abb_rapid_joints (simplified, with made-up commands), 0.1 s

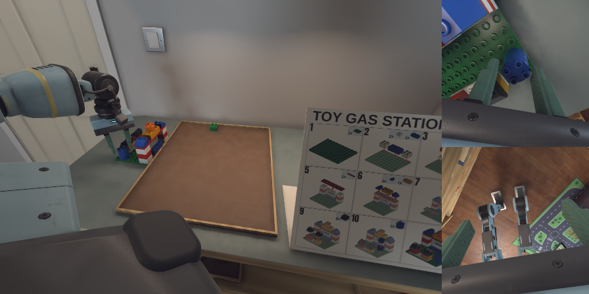R joints 139 39 -79 129 -64 98 -86, 339 -135 178, 0 0 -100, 0 -100 0, 110. L joints 96 115 -75 93 -80 83 -115, 244 705 48, 0 0 -100, -100 6 0, 41. Torso joints 364. Base. Head 53 34. Camera 182 71 423, 50 66 -57, 80 -60 0
T_ROB_R: MoveAbsJ [139.3,39.0,-78.9,129.3,-63.6,97.8,-86.4], v10, fine, tool0;
T_ROB_R: g_MoveTo 110.0;
T_ROB_L: MoveAbsJ [96.3,114.9,-74.6,92.7,-80.5,83.5,-114.8], v10, fine, tool0;
T_ROB_L: g_MoveTo 40.8;
Set_torso [363.8];
Set_base [0.0,0.0,0.0];
Set_head [53.0,34.5];

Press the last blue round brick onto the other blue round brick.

T_ROB_L: MoveAbsJ [96.2,115.0,-73.9,92.6,-80.4,84.1,-114.8], v30, fine, tool0;
T_ROB_L: g_MoveTo 45.8;
